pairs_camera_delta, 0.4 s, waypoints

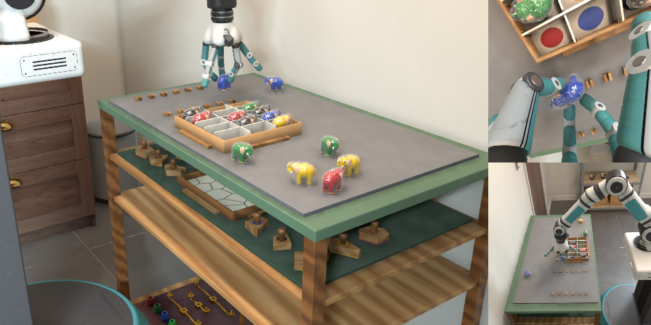R -55 -237 1667, 1 92 40, -73 -26 63, 30, tips 0 -23 147, 104 -33 137, 14 18 147, -13 18 148, -106 -35 136. Base. Camera 522, 0 -92 -38

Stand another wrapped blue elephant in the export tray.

position x=-14 y=+52 z=-130 rotation rx=-0.6 ry=+3.0 rz=+1.8 grip=-15 thumb thumb_x=+0 thumb_y=+4 thumb_z=-2 index index_x=+0 index_y=+0 index_z=+0 middle middle_x=-1 middle_y=-3 middle_z=-1 ring ring_x=+2 ring_y=-3 ring_z=-2 little little_x=-1 little_y=+0 little_z=-1 | base forward=+0 left=+0 turn_left=+0.0
